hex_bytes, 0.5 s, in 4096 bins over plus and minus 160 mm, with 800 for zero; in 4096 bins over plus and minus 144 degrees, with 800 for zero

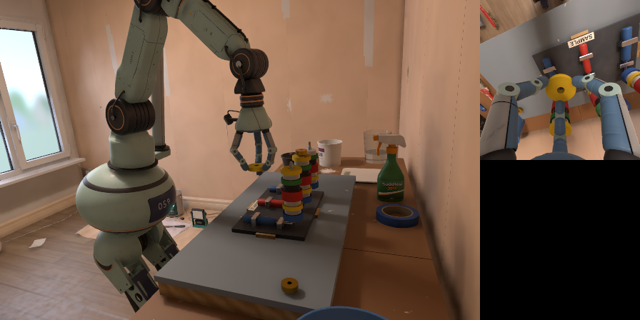R 25 220 795, 0 100 0, 95 0 30, 43, tips 0 -29 146, 26 15 146, -26 15 146. Base. Camera 1196, -2 25 97, 100 8 0

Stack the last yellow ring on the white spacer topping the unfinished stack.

9FECF357C800800800CD4800800800800800800800800800800800800
